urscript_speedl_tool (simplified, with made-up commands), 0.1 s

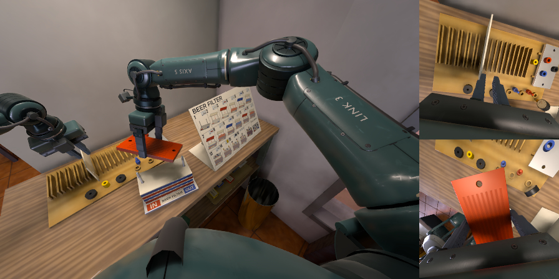R -185 310 318, -15 97 -19, 16 21 96, 87. L -445 362 331, -9 97 25, 75 -10 65, 16. Base. Camera 503, 0 67 74, 100 0 0

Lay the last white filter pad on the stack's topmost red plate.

right: speedl(in_tool([-0.032, -0.023, 0.025, -0.14, -0.18, -0.67]), a=5)
right: rq_move(71)
left: speedl(in_tool([0.035, -0.032, 0.038, 0.25, 0.05, -0.03]), a=5)
left: rq_move(217)
set_base([0.000, 0.000, 0.00])
